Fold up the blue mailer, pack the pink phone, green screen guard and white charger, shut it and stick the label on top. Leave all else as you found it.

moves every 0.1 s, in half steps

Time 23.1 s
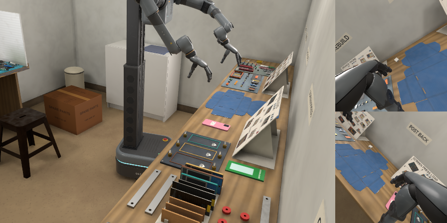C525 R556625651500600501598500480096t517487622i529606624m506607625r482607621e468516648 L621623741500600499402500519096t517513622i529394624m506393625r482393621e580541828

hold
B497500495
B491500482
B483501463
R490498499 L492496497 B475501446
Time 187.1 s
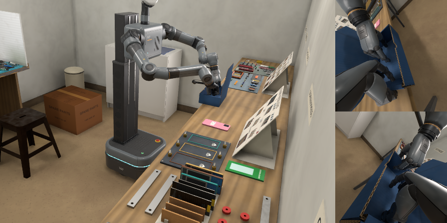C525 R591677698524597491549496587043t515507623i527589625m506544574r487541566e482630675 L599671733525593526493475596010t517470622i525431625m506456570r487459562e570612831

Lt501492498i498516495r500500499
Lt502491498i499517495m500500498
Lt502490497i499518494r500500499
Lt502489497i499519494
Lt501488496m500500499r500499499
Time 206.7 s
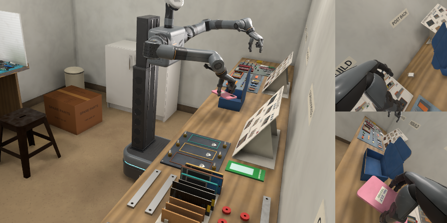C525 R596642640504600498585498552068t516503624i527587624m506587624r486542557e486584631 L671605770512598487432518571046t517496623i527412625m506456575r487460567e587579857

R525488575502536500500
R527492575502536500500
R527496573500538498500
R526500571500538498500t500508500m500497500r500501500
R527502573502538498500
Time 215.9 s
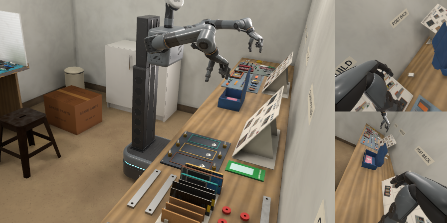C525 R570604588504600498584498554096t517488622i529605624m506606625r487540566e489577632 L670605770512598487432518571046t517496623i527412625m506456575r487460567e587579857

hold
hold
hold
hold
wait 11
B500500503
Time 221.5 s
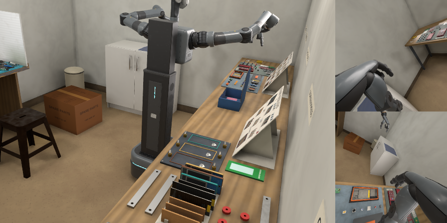C525 R688604832502600503449498586096t517488622i529605624m506606625r487540566e641577753 L510606939513598511427517434046t517496623i527412625m506456575r487460567e420580859

B475500505
B469500507
R497498496 B464500509
L498498498 B459500510
B454500510
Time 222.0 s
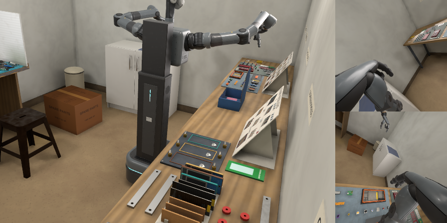C525 R679604820502600503448498585096t517488622i529605624m506606625r487540566e633577739 L499605924513598512428517433046t517496623i527412625m506456575r487460567e410579842

B448499510
B444499511
B441499510
B437499509
B434499509
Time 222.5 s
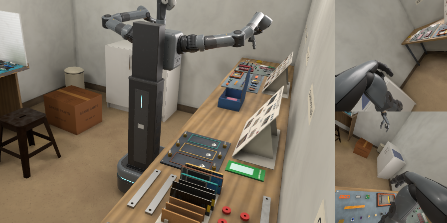C525 R661604795502600503445498583096t517488622i529605624m506606625r487540566e620577716 L477605893512598512430518431046t517496623i527412625m506456575r487460567e393579811

B431499510
B429499510
B428499510
B427499509
B427499509
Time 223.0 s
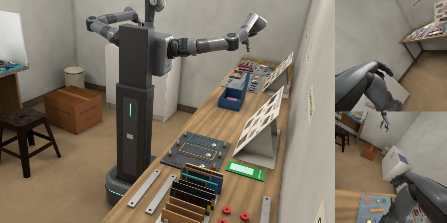C525 R642604766502600504441498581096t517488622i529605624m506606625r487540566e604577685 L455605857512598513433518428046t517496623i527412625m506456575r487460567e374579772

B427499509
B428499509
B429499509
B431499509
B434499508
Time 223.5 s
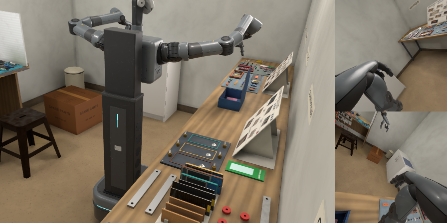C525 R626604739502600504439498579096t517488622i529605624m506606625r487540566e589577654 L436605823512598513435518426046t517496623i527412625m506456575r487460567e356579732

B436499507
B440499507
B444500506
B448500505
B453500506
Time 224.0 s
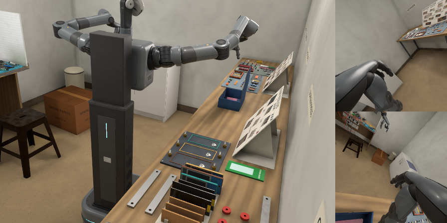C525 R612603711502600504437498577096t517488622i529605624m506606625r487540566e578577627 L419605790511598514437518424046t517496623i527412625m506456575r487460567e343579700

B458500507
B464500506
B470500504
B476500504
B481500503
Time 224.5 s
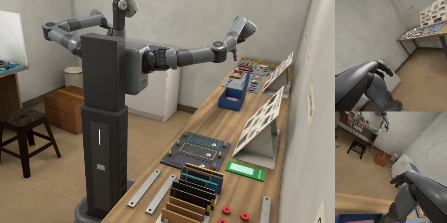C525 R604603698502600504435498576096t517488622i529605624m506606625r487540566e572577612 L410605773511598514439518423046t517496623i527412625m506456575r487460567e336579680

B487500502
hold
B499500497
B500500490
B500500480
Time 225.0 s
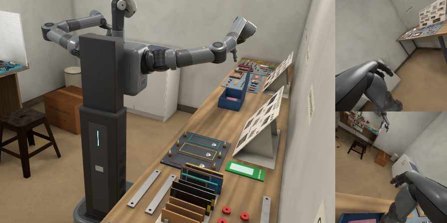C525 R605604694502600503436498577096t517488622i529605624m506606625r487540566e571577609 L412605772511598514438518424046t517496623i527412625m506456575r487460567e335579677

R501498496 L502498498 B501500469
R503498493 B501500460
R503500495 L504498499 B500500453
L504500499 B500500447
B501500441
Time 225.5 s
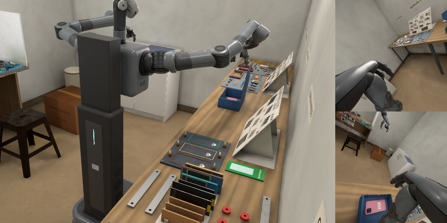C525 R618604665502600503450498586096t517488622i529605624m506606625r487540566e570577589 L441605774513598512426518435046t517496623i527412625m506456575r487460567e348580693

R500500498502502500500 B501500435
R502500498 L502500500 B500500429
R501500496500500500500 B500500425
B501500421
B501500419
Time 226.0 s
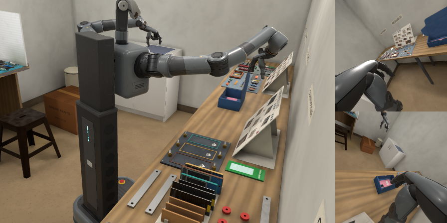C525 R630604614503600503476498597096t517488622i529605624m506606625r487540566e563577555 L489605768516598508411518458046t517496623i527412625m506456575r487460567e376580714

B501500417
B501500418
B501500418
B501500420
B501500422
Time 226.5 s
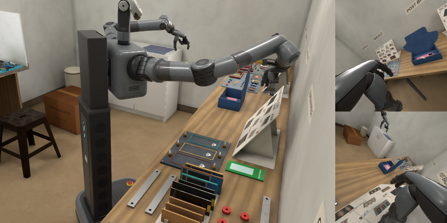C525 R625604557504600502506498600096t517488622i529605624m506606625r487540566e544577520 L538605746517598502402518487046t517496623i527412625m506456575r487460567e414580729

B501500426
B500500431
B500500437
B501500444
R498498502 L498500502 B501500451
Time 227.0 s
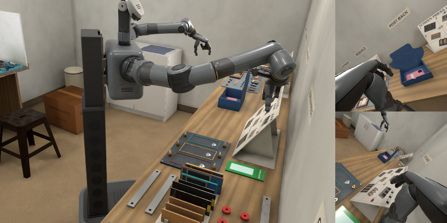C525 R609604514504600501530498595096t517488622i529605624m506606625r487540566e520577497 L570605718518598498402518510046t517496623i527412625m506456575r487460567e448580732

B500500459
L499500504 B500500467
R500498502 B500500476
B500500485
R503500504 L498500502 B500500494
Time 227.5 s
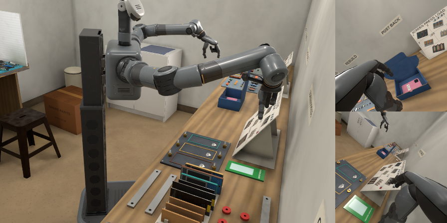C525 R600604498504600501539498592096t517488622i529605624m506606625r487540566e508577489 L581605705517598497404518520046t517496623i527412625m506456575r487460567e462580730

hold
hold
hold
hold
L500500500
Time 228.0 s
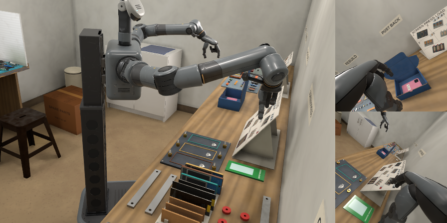C525 R601604498504600500539498592096t517488622i529605624m506606625r487540566e508577489 L580605706517598497404518520046t517496623i527412625m506456575r487460567e462580730

hold
hold
hold
hold
hold
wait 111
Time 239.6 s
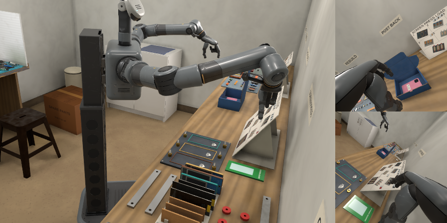C525 R601604498504600500539498592096t517488622i529605624m506606625r487540566e508577489 L580605706517598497404518520046t517496623i527412625m506456575r487460567e462580730

R500546500
R500592502
R500610500
R500608500
R500608502500498500500
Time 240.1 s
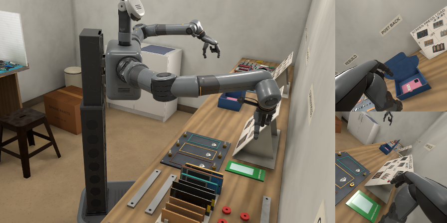C525 R601628499504600501539498592096t517488622i529605624m506606624r487540566e505582486 L581605706517598497404518520046t517496623i527412625m506456575r487460567e462580730

R500608502
R500606502e504528499
R500602502e506528501
R500592502e508530503
R501578506e509528505
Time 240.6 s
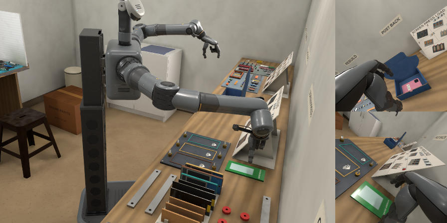C525 R601656499504600501538498592096t517488622i529605624m506606624r487540566e507591486 L580605706517598497404518520046t517496623i527412625m506456575r487460567e462579730

R503546506
R500514502
hold
hold
hold
hold
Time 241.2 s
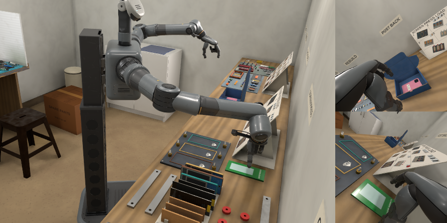C525 R601659500504600500538498592096t517488622i529605624m506606624r487540566e508593487 L580605706517598497404518520046t517496623i527412625m506456575r487460567e462580730

hold
R500500500
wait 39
R494534513
R490568526
R494578529
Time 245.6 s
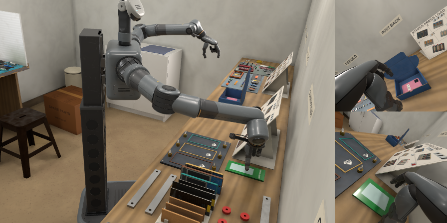C525 R600666503504600500539498592096t517488622i529605624m506606624r487540566e507595487 L580605706517598496404518520046t517496623i527412625m506456575r487460567e462580730

R503566522
R504548514
R503532506t500509502i499493501m500497500
R500524502t500515502i499488501m500491500
R500520500t500517502i499485501m500488500
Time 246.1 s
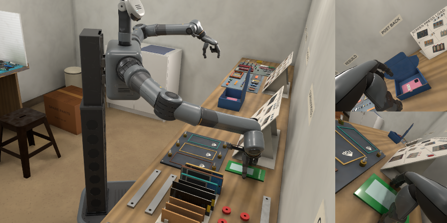C525 R600678506504600501538498592095t517491623i529601624m506605624r487540566e510602489 L581605706517598497404518520046t517496623i527412625m506456575r487460567e462580730

R500514500t500514500i499488500m500488500
Rt500513500i499494500m500487500
Rt501502500i500499500m500494500
Rt501505501i500496501m500500501
Rt501508501i500495501r500500497
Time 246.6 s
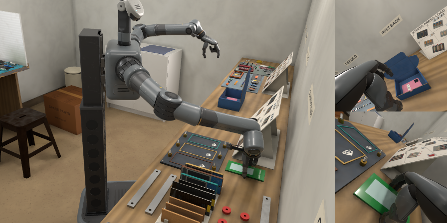C525 R600679506504600500539498592077t516499623i528592624m506592624r487540566e510602489 L580605706517598496404518520046t517496623i527412625m506456575r487460567e462580730

Rm500501500
Rt501510501i500495500m500499500r500500497
Rr500500497
hold
hold
Rr500500497
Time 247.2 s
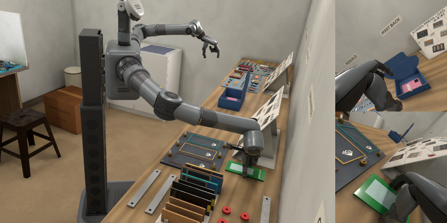C525 R600679506504600500539498592077t516499623i528592624m506592624r487540561e510602489 L580605706517598496404518520046t517496623i527412625m506456575r487460567e462580730

hold
hold
R500510500r500501499
R500506500
R500502500e502492500
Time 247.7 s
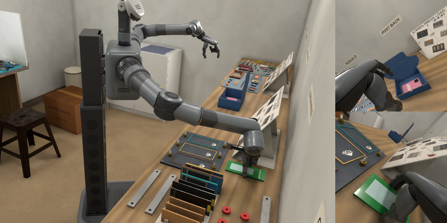C525 R600679506504600500539499592077t516499623i528591624m506593624r487541559e510602489 L580605706517598496404518520046t517496623i527412625m506456575r487460567e462580730

R500500500
R500498502
R498496500
R498492500
R500484498
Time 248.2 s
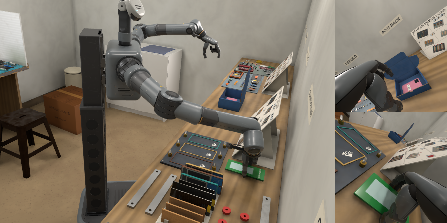C525 R600678506504600500538498592076t516500624i528592624m506593625r487541558e510600489 L581605706517598497404518520046t517496623i527412625m506456575r487460567e462580730

R497474494
R494464489
R492450483
R490436475
R488420471
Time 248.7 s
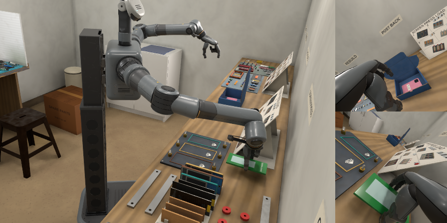C525 R599666502504600500539498592076t516500624i528592624m506593625r487541558e506595486 L581605706517598497404518520046t517496623i527412625m506456575r487460567e462580730

R488406471
R488404475502508500500
R492410483502516500500
R495416491504524499500
R497422496504532499500
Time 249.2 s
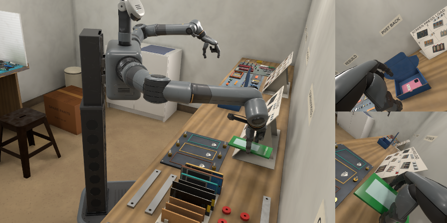C525 R596640496505600502551496586076t516500624i528592624m506593625r487541558e499583483 L580605706517598497404518520046t517496623i527412625m506456575r487460567e462580730

R500424500504536499500
R500424502504536499500
R500424502506534497500
R498424502506534497500t500509501i500494501m500498500r500501499
R498424500504536497500
